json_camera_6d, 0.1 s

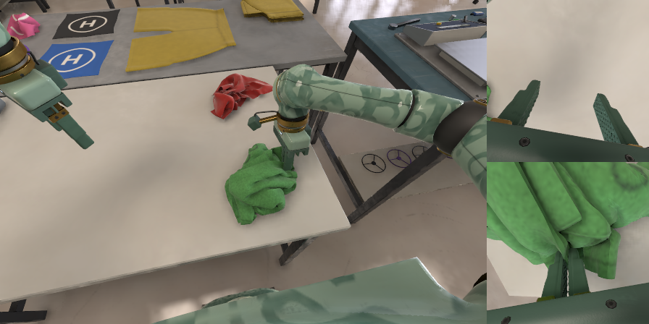R 115 6 560, 5 73 68, -21 -66 73, 4. L -314 -55 383, 1 56 83, -84 -45 31, 70. Base. Head -12 56. Camera 512, 0 -56 -83
{"right": {"position": [0.115, 0.006, 0.560], "rotation": [-0.977, 0.178, -0.120, -0.209, -0.655, 0.726], "gripper": 0.004}, "left": {"position": [-0.314, -0.055, 0.383], "rotation": [-0.543, 0.700, -0.464, -0.840, -0.448, 0.307], "gripper": 0.070}, "base": [0.000, 0.000, 0.000], "head": [-0.210, 0.976]}

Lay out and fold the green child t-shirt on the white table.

{"right": {"position": [0.115, -0.001, 0.549], "rotation": [-0.977, 0.177, -0.120, -0.209, -0.680, 0.703], "gripper": 0.006}, "left": {"position": [-0.314, -0.055, 0.383], "rotation": [-0.543, 0.701, -0.463, -0.840, -0.448, 0.307], "gripper": 0.070}, "base": [0.000, 0.000, 0.000], "head": [-0.210, 0.976]}
